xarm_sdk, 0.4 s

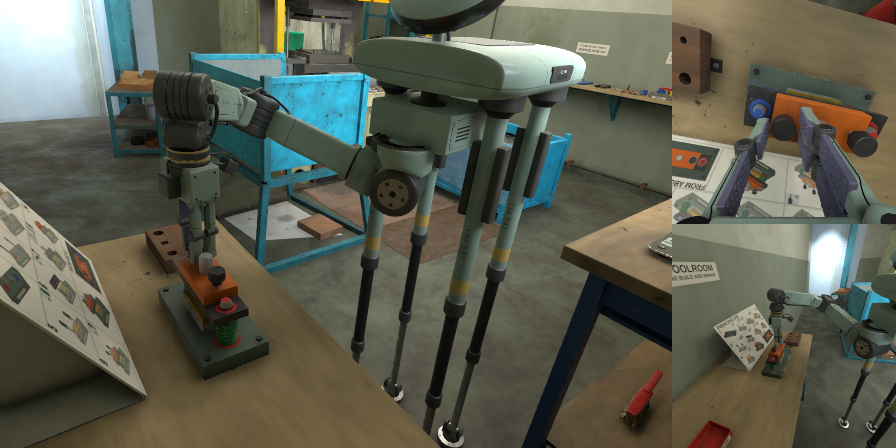R 677 -84 143, 0 0 -100, -3 100 0, 33. Base. Camera 1000 522 523, -67 -60 -44, -69 72 7
arm.set_servo_cartesian([677.3, -83.9, 142.8, -179.8, 0.2, -178.1])
arm.set_gripper_position(231)
base.move(0.0, 0.0, 0.0)

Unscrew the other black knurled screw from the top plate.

arm.set_servo_cartesian([681.3, -88.0, 142.9, -180.0, 0.0, -233.2])
arm.set_gripper_position(228)
